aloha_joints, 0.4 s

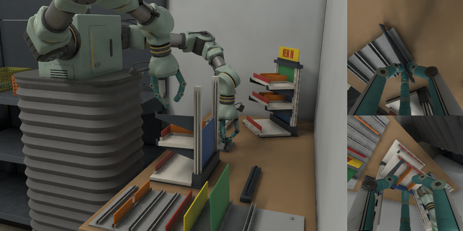R joints 121 36 -118 129 -93 62 148, 384 -89 1026, 3 27 -96, -17 95 26, 35, tips 0 -26 146, 22 13 146, -22 13 146. L joints 86 41 -114 96 -118 75 37, 496 245 805, 0 0 -100, 100 1 0, 0, tips 0 11 146, 6 -4 146, -6 -4 146. Torso joints 379. Base. Camera 784 -1091 1260, -34 90 -25, 93 36 0
[1.503, 0.718, -1.996, 1.678, -2.053, 1.307, 0.643, 0.00, 0.000, 0.011, 0.146, 0.006, -0.004, 0.146, -0.006, -0.004, 0.146, 2.106, 0.629, -2.056, 2.249, -1.617, 1.081, 2.585, 0.25, 0.000, -0.026, 0.146, 0.022, 0.013, 0.146, -0.022, 0.013, 0.146, 0.379, 0.000, 0.000, 0.000]

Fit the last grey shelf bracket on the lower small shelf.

[1.533, 0.726, -1.994, 1.699, -2.044, 1.331, 0.637, 0.16, 0.000, -0.011, 0.132, -0.020, 0.012, 0.123, 0.021, 0.012, 0.123, 1.968, 0.817, -1.971, 2.329, -1.597, 0.849, 2.435, 0.25, 0.000, -0.026, 0.146, 0.023, 0.012, 0.146, -0.023, 0.013, 0.146, 0.379, 0.000, 0.000, 0.000]
